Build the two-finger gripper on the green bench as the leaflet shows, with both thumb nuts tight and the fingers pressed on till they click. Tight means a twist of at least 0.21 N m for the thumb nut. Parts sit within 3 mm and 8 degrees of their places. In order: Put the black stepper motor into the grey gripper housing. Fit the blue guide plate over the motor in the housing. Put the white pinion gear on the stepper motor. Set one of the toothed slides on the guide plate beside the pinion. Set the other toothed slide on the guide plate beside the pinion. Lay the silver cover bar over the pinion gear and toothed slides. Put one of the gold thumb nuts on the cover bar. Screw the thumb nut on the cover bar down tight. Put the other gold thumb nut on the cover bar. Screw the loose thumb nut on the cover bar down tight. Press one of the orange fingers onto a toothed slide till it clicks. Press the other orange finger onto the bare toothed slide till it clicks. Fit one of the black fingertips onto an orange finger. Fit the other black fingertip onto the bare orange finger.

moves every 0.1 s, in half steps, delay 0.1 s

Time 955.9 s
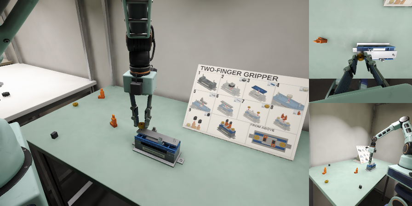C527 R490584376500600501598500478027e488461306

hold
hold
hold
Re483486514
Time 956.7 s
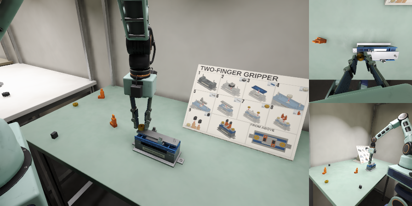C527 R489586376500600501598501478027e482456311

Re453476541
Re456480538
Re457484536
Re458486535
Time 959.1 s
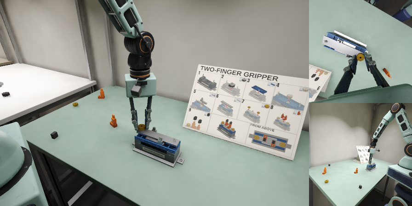C527 R490586376500600501401500487027e449447339

R501500499500510500500
hold
hold
R503500500500498500510
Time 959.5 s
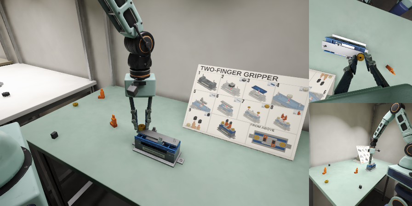C527 R490586376500600501400500492027e448447339

R503500500500498500509
hold
hold
R497500500500476500500
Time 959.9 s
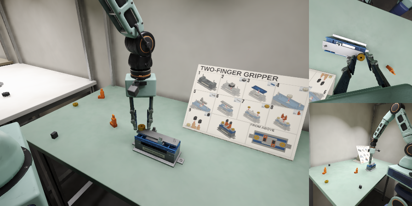C527 R490586376500600501400500492036e449447339

R499500501500434500500
R500500500500404500500
R500500500500394500500e526498478
R500500500500394500500
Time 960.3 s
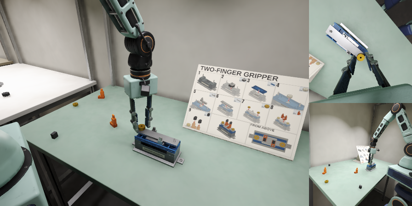C527 R490586376500600501424500435036e453447336

R500500500500394500500
R500500500500394500500
R500500500500396500500
R500500500500396500500
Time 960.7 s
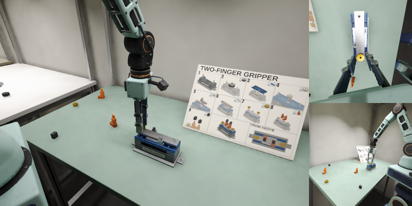C527 R490586376500600501495501400036e457447332

R500500500500394500500
R500500500500394500500
R500500500500394500500
R500500500500394500500e528506477
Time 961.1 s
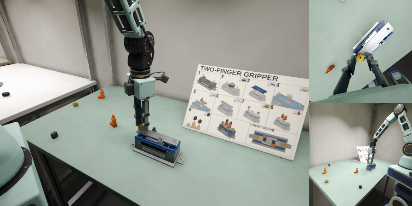C527 R490586376500600501561500421036e460447329

R500500500500396500500
R500502500500394500500
R497502500500394500500
R500500500500396500500
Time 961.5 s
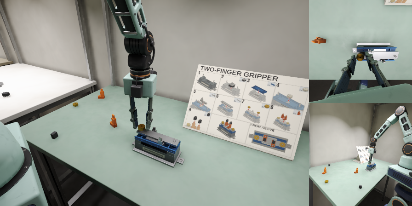C527 R490586376500600501599500488036e466448325

R501500499500394500500
R500500500500396500500
R500500500500394500500
R500500500500408500500
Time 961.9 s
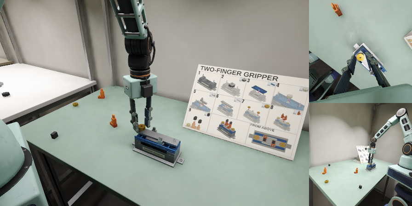C527 R490586376500600501578499563036e471450320

R500500500500432500500
R500500500500460500500
hold
hold
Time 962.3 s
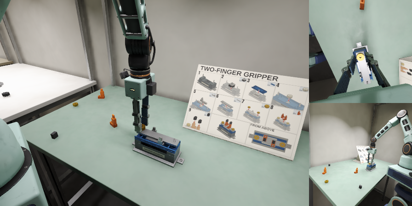C527 R490586376500600501543499590036e475452317

R500500500500500500500
hold
hold
R500500500500500500480
hold
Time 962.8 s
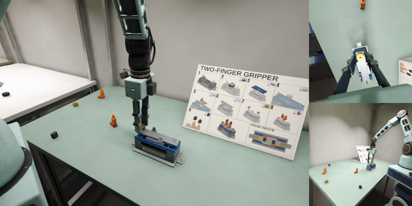C527 R490586376500600501542499591036e475452317

hold
hold
hold
hold
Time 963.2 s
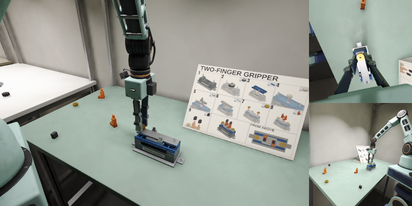C527 R490586376500600501542499591027e475452317

R500500500500524500500
R500500500500568500500e487494510
R500500500500596500500
R500500500500606500500
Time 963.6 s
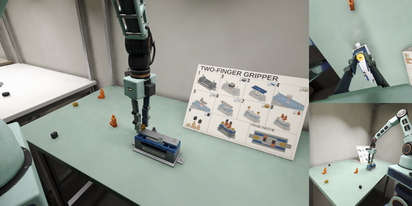C527 R490586376500600501570500572026e474451318

R500500500500606500500
R500500500500606500500
R501500501500606500500
R501500501500606500500
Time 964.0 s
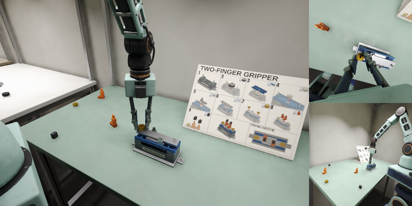C527 R489586376500600501600500500026e468449323

R501500501500606500500
R501500501500608500500
R501500501500606500500
R503500500500606500500
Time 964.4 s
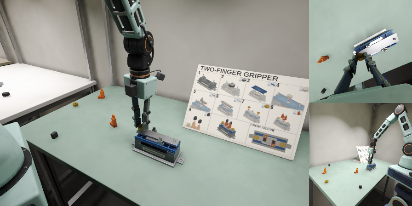C527 R489586376500600500569500428026e462448328

R503500500500604500500
R503500500500604500500
R503500500500606500500
R503500500500606500500
